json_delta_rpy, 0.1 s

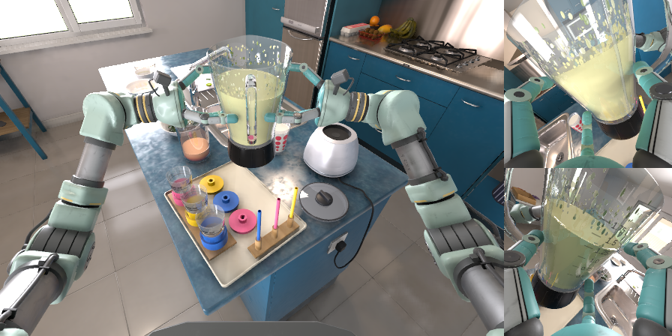R 600 -55 391, 22 98 0, 98 -22 0, 113, tips 0 -77 145, 48 42 146, -46 29 147. L 600 55 389, 22 -97 0, -97 -22 0, 114, tips 0 78 146, 44 -43 146, -47 -29 147. Base. Head 0 43. Camera 114 -2 643, 73 0 -69, 0 -100 0

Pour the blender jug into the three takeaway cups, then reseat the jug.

{"right": {"position": {"x": 0.2, "y": -0.7, "z": -0.1}, "grip": 0.69}, "left": {"position": {"x": 0.2, "y": -0.7, "z": -0.1}, "grip": 0.70}, "base": {"forward": -1.7, "left": 26.7, "turn_left": -2.6}}
